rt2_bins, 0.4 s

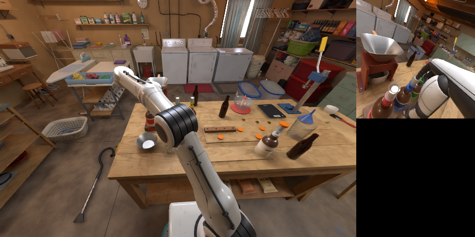R 746 277 289, 21 -5 -98, 56 -82 16, 67, tips 22 6 177, 21 127 178, 9 62 105, -14 57 94, -30 55 85. Base. Camera 26 154 747, 75 -4 -66, -5 -100 0

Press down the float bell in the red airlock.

0 128 127 148 128 128 128 129 128 128 128 128 129 128 128 128 128 128 128 128 128 128 128 128 128 128
